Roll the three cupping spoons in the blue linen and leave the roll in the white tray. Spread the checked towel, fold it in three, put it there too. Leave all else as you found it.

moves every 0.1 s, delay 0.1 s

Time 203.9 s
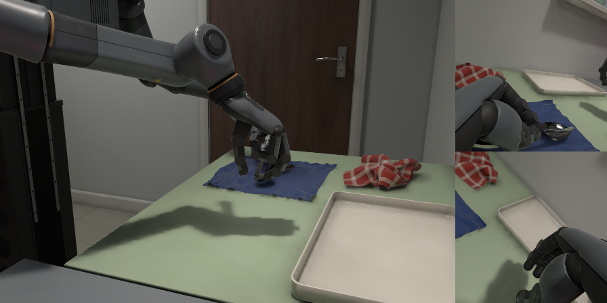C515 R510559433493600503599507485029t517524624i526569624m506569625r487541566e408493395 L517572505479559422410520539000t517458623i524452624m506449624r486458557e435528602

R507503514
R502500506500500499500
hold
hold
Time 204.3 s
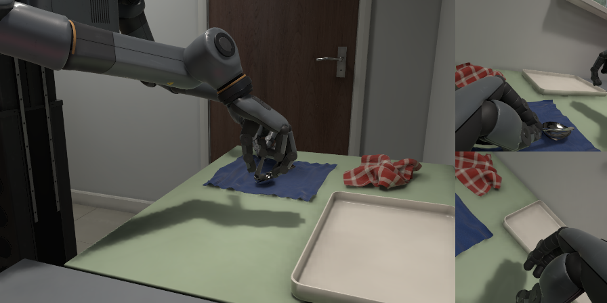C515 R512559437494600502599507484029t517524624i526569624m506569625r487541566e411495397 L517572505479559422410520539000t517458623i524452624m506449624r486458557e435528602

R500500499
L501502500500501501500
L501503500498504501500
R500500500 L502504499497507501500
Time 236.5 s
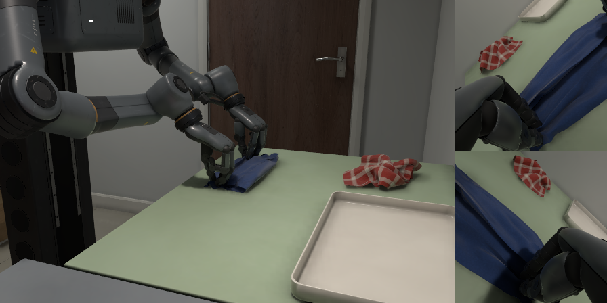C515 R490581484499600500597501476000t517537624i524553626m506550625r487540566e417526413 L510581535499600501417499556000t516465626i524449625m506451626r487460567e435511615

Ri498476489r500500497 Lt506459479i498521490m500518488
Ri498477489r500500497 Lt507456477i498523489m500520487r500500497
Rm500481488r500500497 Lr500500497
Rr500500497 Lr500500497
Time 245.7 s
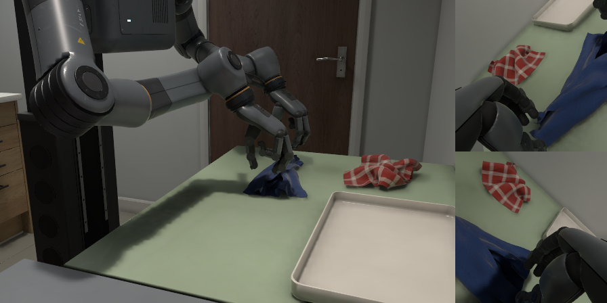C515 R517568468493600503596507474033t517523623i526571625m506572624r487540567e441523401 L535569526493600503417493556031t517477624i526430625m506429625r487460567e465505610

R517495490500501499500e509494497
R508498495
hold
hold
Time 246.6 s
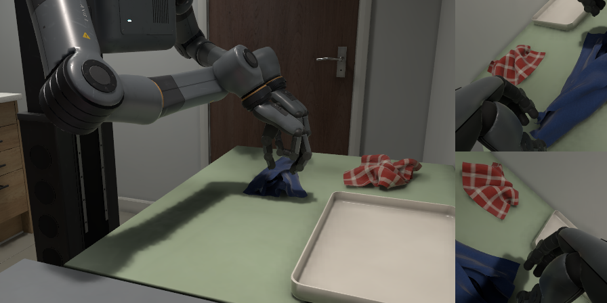C515 R522568465497600502595504468027t517526623i526569624m506569624r487540566e443523401 L535569526493600503417493556031t517477624i526430625m506429625r487460567e465506610

R469520513497510492500t501510498i500494499m500495499r500500498
R477522510498507495500t500495501i500502501m500501501r500500501e487510510
R489522505
R497518501
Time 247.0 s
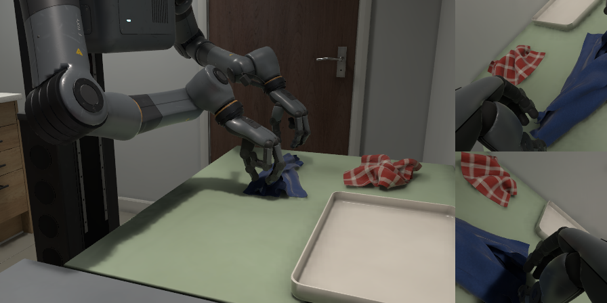C515 R513577469505600498591495460024t517528623i525568625m506568625r487540566e436527405 L535569527493600503417493556031t517477624i526430625m506429625r487460567e465505610

R499513500500500500500i500501500
R500506500
hold
hold
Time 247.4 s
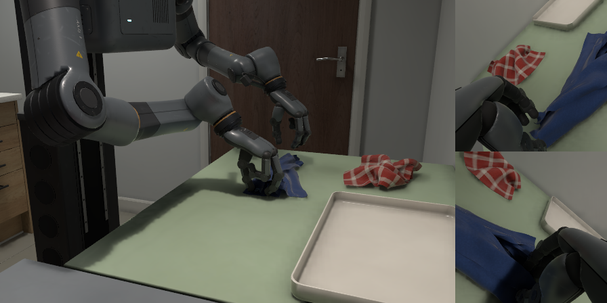C515 R513580469505600498591495459027t517525624i526569625m506569625r487540566e436528406 L535569527493600503417493556031t517477624i526430625m506429625r487460567e465505610

hold
hold
R500501500
R500502500
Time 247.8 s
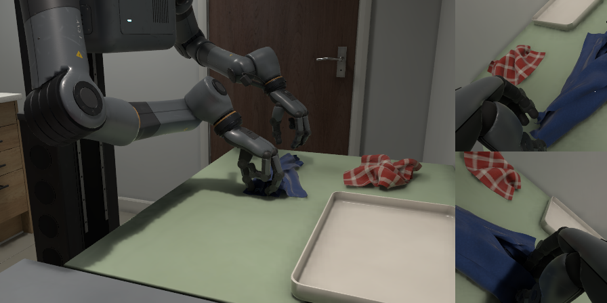C515 R513580469505600498591495460027t517525624i526569625m506569625r487540566e436528406 L535569526493600503417493556031t517477624i526430625m506429625r487460567e465505610

R500502500
R500503500t500499500
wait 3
R499502499t500504501i499494500m500494500
R498502500
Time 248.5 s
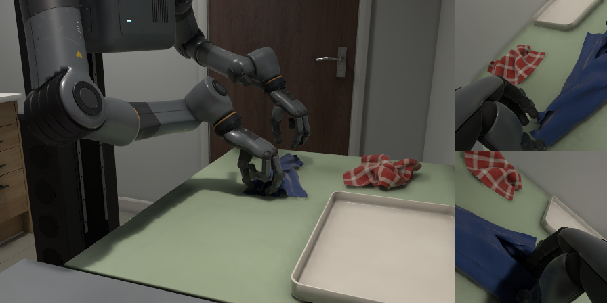C515 R513581469505600498591495460027t517525623i526569625m506568625r487540566e436528406 L535569527493600503417493556031t517477624i526430625m506429625r487460567e465505610

R498502500t500504500m500494500
R498503500t500506500i499494500m500494500
R498503500t500506500i499494500m500494500
R498502500i499494500m500494500
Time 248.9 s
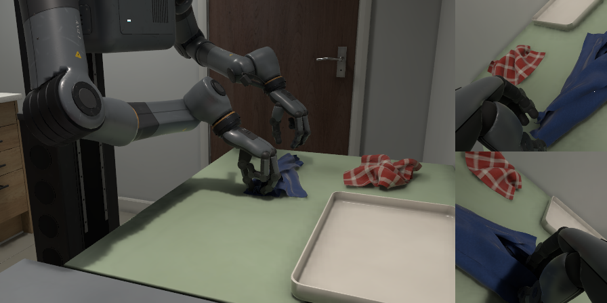C515 R512581470505600498591495460012t516531624i525560625m506560625r487540566e435528406 L535569527493600503417493556031t517477624i526430625m506429625r487460567e465505610

R498502500t500506500i499493500m500494500
R498502500t500506500i499494500m500494500
R498503500t500506499i499493499m500494499
R498503500t500506499i499493498m500494499
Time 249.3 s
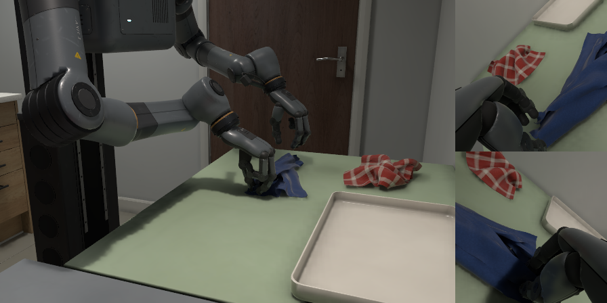C515 R511581470505600498591495460000t516537624i524553625m506553625r487540566e435528406 L535569527493600503417493556031t517477624i526430625m506429625r487460567e465505610

R497502500t500507499m500494499
R497502501t501509497m500496498
R497503501t503524490i499487495m500489493r500500498
R497503501t505537481i498479491m500482488r500500497
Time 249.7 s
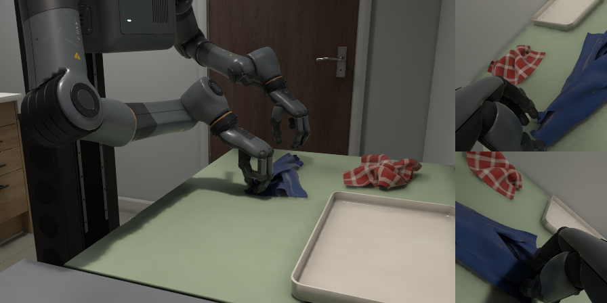C515 R511581470505600498591495459000t516538624i524553625m506552625r487540566e434528406 L535569526493600503417493556031t517477624i526430625m506429625r487460567e465505610

Rt506539479i498477490m500481488
Ri498477489r500500497
Rr500500497
hold
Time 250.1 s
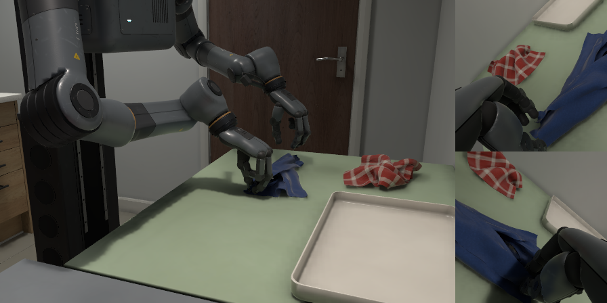C515 R510581470505600498591495459000t517538624i524552625m506551624r487540562e434528406 L535569526493600503417493556031t517477624i526430625m506429625r487460567e465505610

Rr500500497
hold
Rr500501497
hold
Rr500501498
R498497501500499500500r500501498
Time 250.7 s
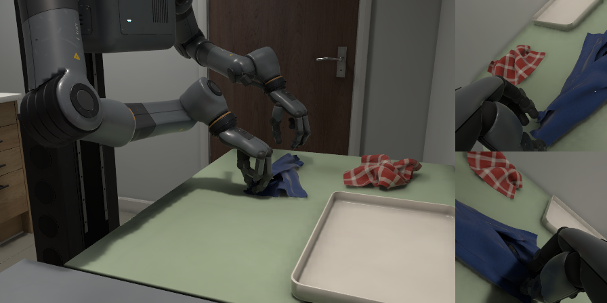C515 R510581470505600498591495459000t517539624i524552625m506551624r487541558e434528406 L535569526493600503417493556031t517477624i526430625m506429625r487460567e465505610

R494490503499498499500r500501499
R492486504498497498500r500501499
R491484504498497498500
R493487503499498499500
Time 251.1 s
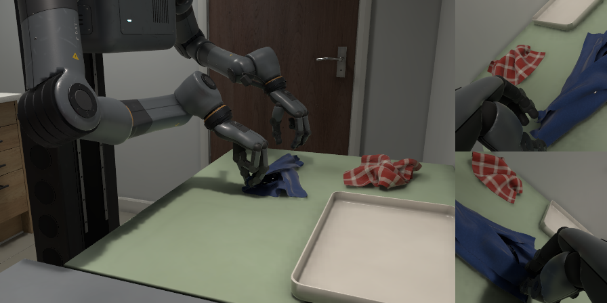C515 R507575472507600496593492463000t517539624i524552625m506550624r486542556e433528405 L535569527493600503417493556031t517477624i526430625m506429625r487460567e465505610

hold
hold
hold
hold
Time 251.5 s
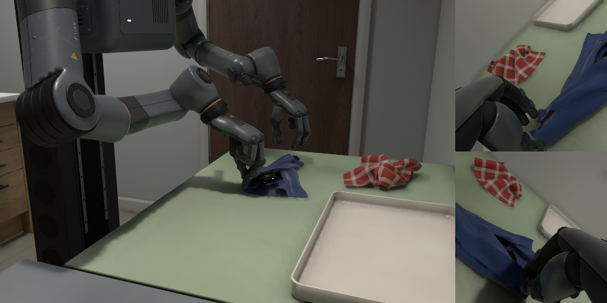C515 R507574472507600496593492464000t517539624i524552625m506550624r486543556e433528405 L535569526493600503417493556031t517477624i526430625m506429625r487460567e465505610

R492500504500502498500
R483500508500506497500
R478502510500508499500e492509512
R478506511501509501500e492509513
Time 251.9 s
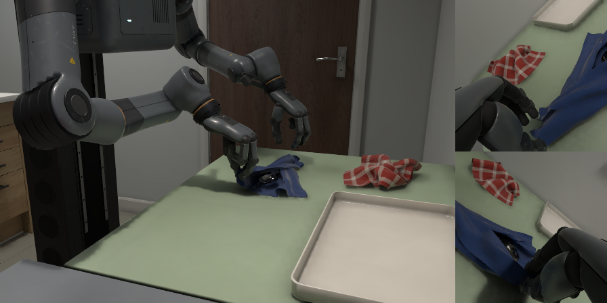C515 R501574475509599496590490457000t517539624i524552625m506550624r486543556e430530408 L535569526493600503417493556031t517477624i526430625m506429625r487460567e465505610

R481510510502508505500
R486513507503507508500
R491513504503505506500
R494512503502503504500
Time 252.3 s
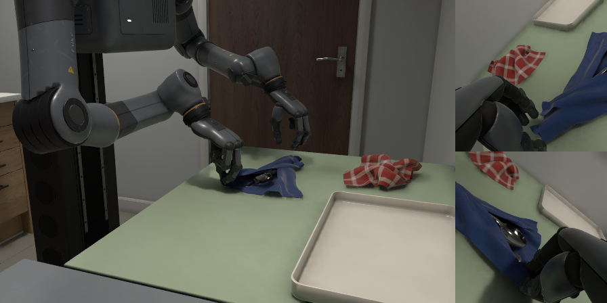C515 R494579479501600499585498448000t517539624i524552625m506550624r486543556e427534414 L535569527493600503417493556031t517477624i526430625m506429625r487460567e465505610

R497507502
hold
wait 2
R498501500t504526488i499488495m500492494r500499502
R497501500t501501497i501508500m500510499r500499505
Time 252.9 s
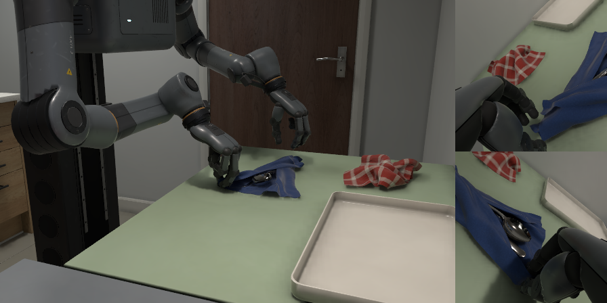C515 R493581479499600500585500447000t517539624i524552625m506550624r486543556e426534415 L535569526493600503417493556031t517477624i526430625m506429625r487460567e465505610

R496501501t500483500i502519500m500517500r500498509
R495501502t500478500i502521499m500523501r500499508
R494501502i502520498m500518501
R495501502t500491501i501515498m500509501
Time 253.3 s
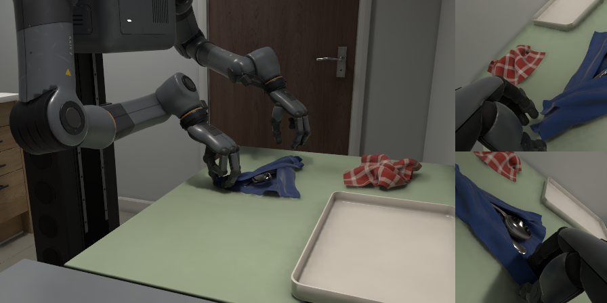C515 R491581480499600500585500447021t517528623i525566625m506565624r487540564e425534415 L535569527493600503417493556031t517477624i526430625m506429625r487460567e465505610

R496500502t500498500i501510498m500502500r500500501
R496500502i500501500
Ri500495501
R499500500
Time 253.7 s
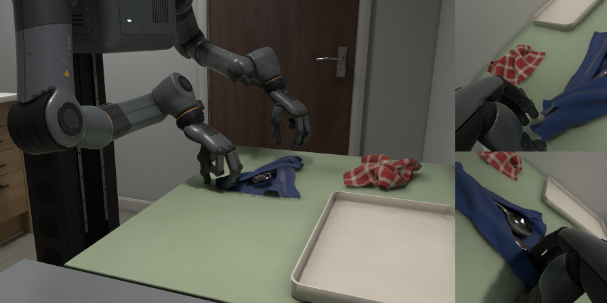C515 R489581481499600500585500447041t517520623i527580623m506574624r487541566e424535415 L535569526493600503417493556031t517477624i526430625m506429625r487460567e465505610

hold
hold
hold
R500490500t500502500i500499500m500498500
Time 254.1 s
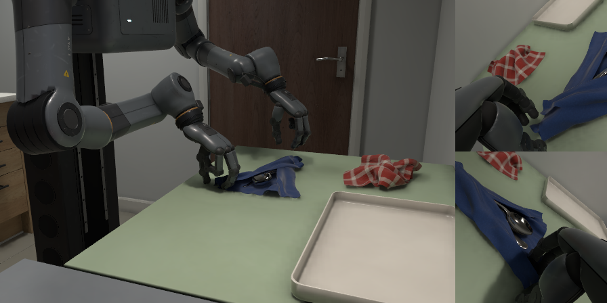C515 R489581481499600500585500447039t517519623i526575624m506574624r487541566e424535415 L535569526493600503417493556031t517477624i526430625m506429625r487460567e465505610

R501479499500499500500t500504500i500496500m500495500
R510471497500496500500
R522469493500493500500t500504500i500496500
R536479489500489500500t500499500i500501500m500499500e523490485
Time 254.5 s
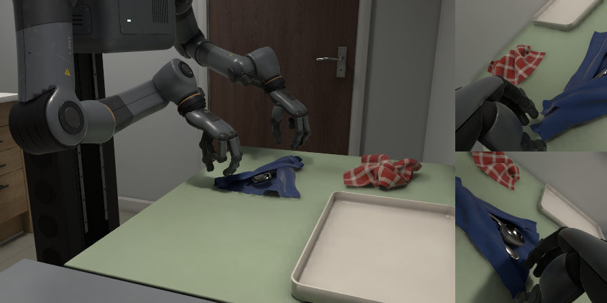C515 R492571480500600500587500450032t517523623i526571624m506570624r487541566e425534415 L535569527493600503417493556031t517477624i526430625m506429625r487460567e465505610

R545492487500485499500t500507499i500498500m500497499r500500499e527485480
R549497485500484499500t500501500i500500501m500500501r500499500e525483479
R549498485500484500500t500505499i500498500m500498499e523483481
R548498485501484500500t501512497i500494499m500494498r500500498e523482483
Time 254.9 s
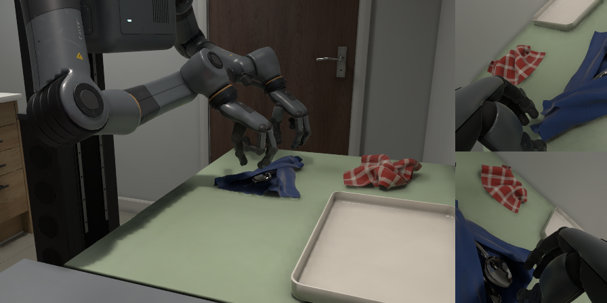C515 R514567473499600499596500473027t517526623i526570625m506568625r487540566e439527405 L535569526493600503417493556031t517477624i526430625m506429625r487460567e465505610

R546498486501484499500t500498501i500499500m500501500r500500501
R537499488500488499500r500500501
R525499492500492499500
R512499496
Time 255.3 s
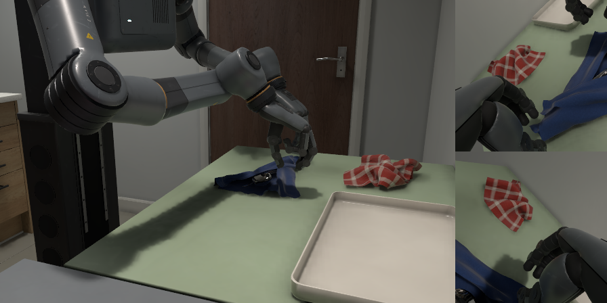C515 R529567468500600500600500490026t517526624i526569625m506568624r487540567e445522401 L535569526493600503417493556031t517477624i526430625m506429625r487460567e465505610

R503500499500499500500t500499500
hold
hold
R496510500501498500500t500502500i500498500m500498500
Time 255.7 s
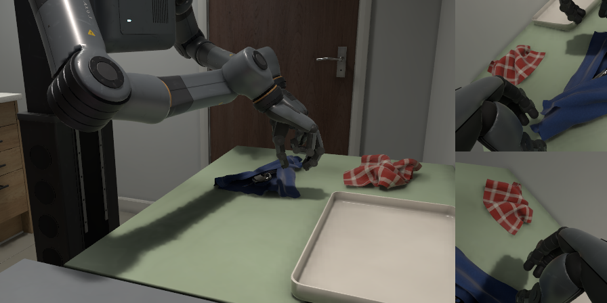C515 R531567468500600500600500493028t517525624i526569625m506569624r487540567e447520401 L535569527493600503417493556031t517477624i526430625m506429625r487460567e465505610

R493520501501497500500t500505499r500500499
R490527501500497501500t500502500r500501500
R490528501500497501500e493503500
R494523501
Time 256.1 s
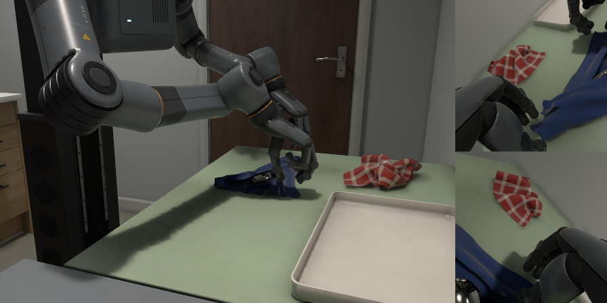C515 R528577468499600500600501498024t517527624i525567625m506567624r487540567e443522401 L535569526493600503417493556031t517477624i526430625m506429625r487460567e465505610

R498516500500499500500
R499508500
hold
hold
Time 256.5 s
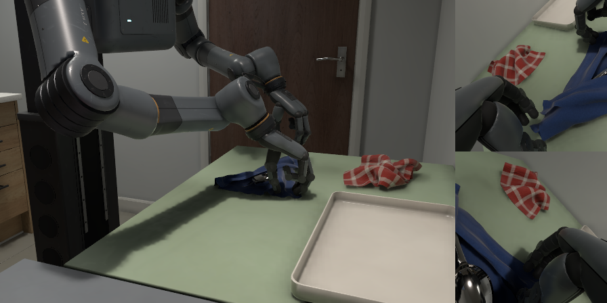C515 R527581468499600500600501498024t517527624i525567625m506567624r487541567e442523401 L535569527493600503417493556031t517477624i526430625m506429625r487460567e465505610

Rt500499500
hold
R500502500
R500503500
R500504500
hold
R499504499
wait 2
Rt500505500i500496500m500495500
hold
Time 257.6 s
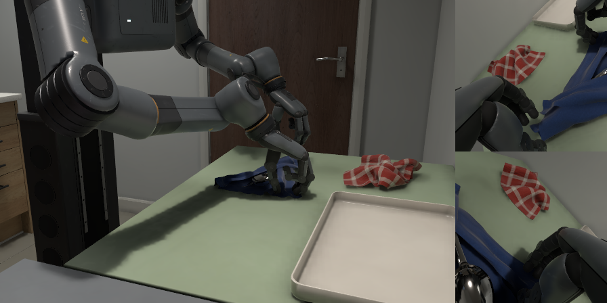C515 R527581468499600501600501499024t516527624i525567624m506567624r487541567e442523401 L535569527493600503417493556031t517477624i526430625m506429625r487460567e465506610

Ri500495500
Rt501505500i500495500m500495500
Rt501505500i500495500m500495500
Rt501505500i500495500m500495500
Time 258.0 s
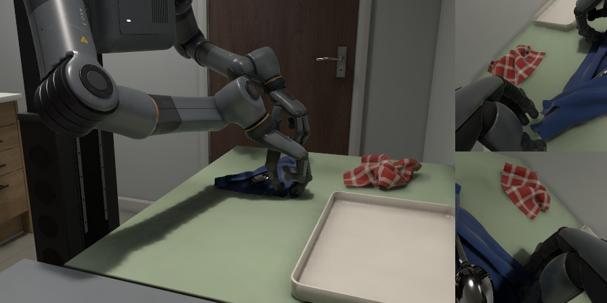C515 R527581468499600501600501499013t516531624i525560625m506560625r487541567e442523401 L535569527493600503417493556031t517477624i526430625m506429625r487460567e465505610

Rt501506500i500495500m500495500
Rt500506500i500495500m500495500
Rt500507500i500495500m500495500
Rt500507499i499495500m500495500
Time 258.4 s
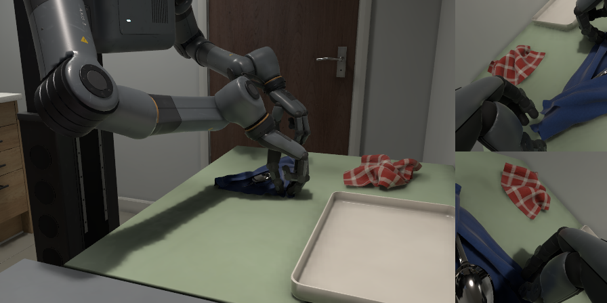C515 R527581468499600501600501499003t516535624i524555625m506554625r487541567e442523401 L535569527493600503417493556031t517477624i526430625m506429625r487460567e465505610

Rt501508499i499494500m500495500
R501504499t501508499i499494499m500495500
Rt501504499i500497499m500499499
Rt502519494i499490497m500492496r500500498
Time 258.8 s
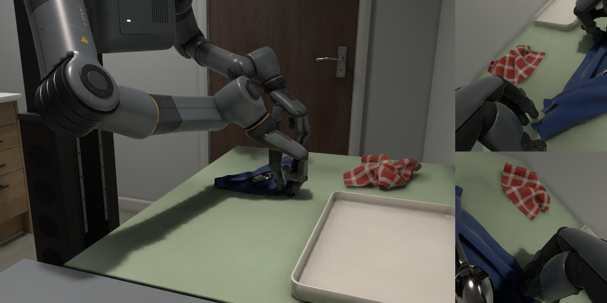C515 R527581468499600501600501499000t516537625i524551625m506550625r487541567e442523401 L535569527493600503417493556031t517477624i526430625m506429625r487460567e465505610

Rt505533485i499483493m500485491r500500497
Rt507543477i498478489m500480488
Rr500500497
R500504498r500500497
hold
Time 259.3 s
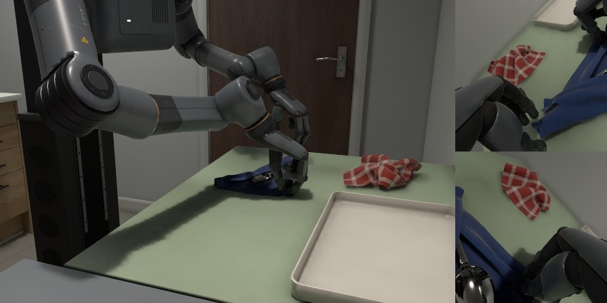C515 R527581469499600501600501499000t515538624i524548624m506550625r487541563e442523401 L535569527493600503417493556031t517477624i526430625m506429625r487460567e465505610

Rr500500497
hold
R499499499500501499500r500500497
R495497499499502498500
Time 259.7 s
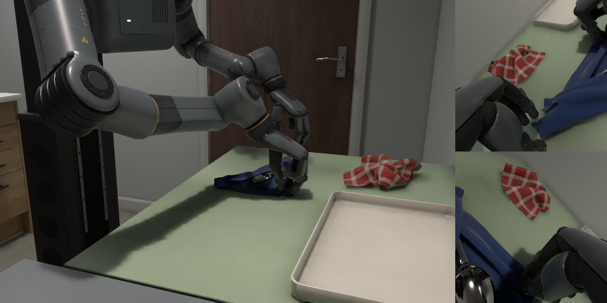C515 R527581468500600501600500498000t515539624i524548624m506550625r487541560e442523401 L535569527493600503417493556031t517477624i526430625m506429625r487460567e465506610

R492493499498503496500r500501497
R489488500498504494500
R489486501498504494500
R491489501498503496500r500501499
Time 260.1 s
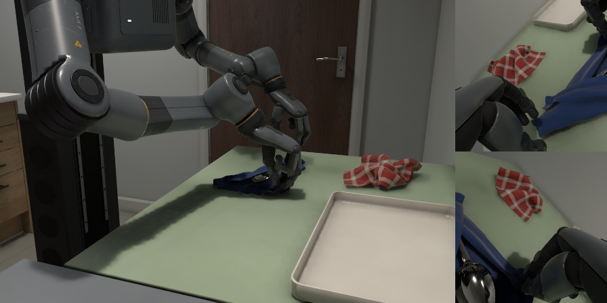C515 R523576468507600497599493493000t515539624i524548624m506550625r487542557e437524401 L535569526493600503417493556031t517477624i526430625m506429625r487460567e465505610

R495493500498502497500
hold
hold
hold
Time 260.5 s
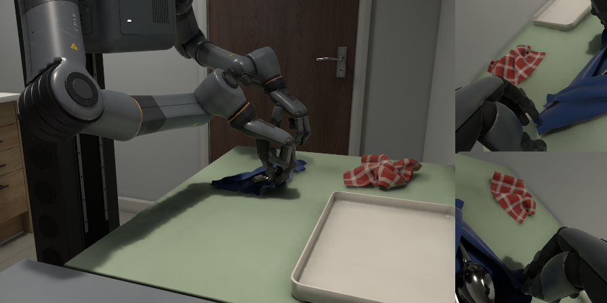C515 R522575468510599496599490491000t515539624i524548624m506550625r486543556e436525401 L535569526493600503418493556031t517477624i526430625m506429625r487460567e465505610

hold
R493497502499502498500
R486494503499503495500
R480493505498503493500e487503500
R477495505497504492500
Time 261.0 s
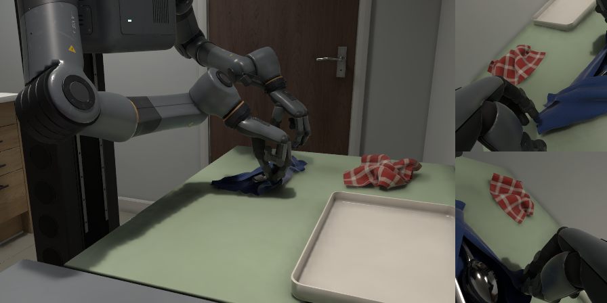C515 R518573469514599494598485489000t515539624i524548624m506550625r486543556e432526402 L535569527493600503417493556031t517477624i526430625m506429625r487460567e465505610

R476498506497504492500
R476502507497503492500
R478505507498503493500
R481508506498503493500e489505505
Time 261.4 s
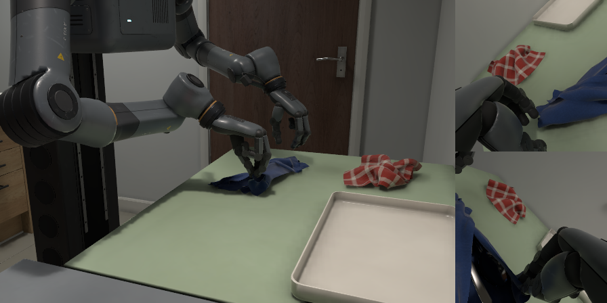C515 R508572472526596488595473485000t515539624i524548624m506550625r486543556e425528404 L535569527493600503417493556031t517477624i526430625m506429625r487460567e465505610

R483511506498503494500e492504505
R486513505499502496500
R490512504499501497500
R493511503
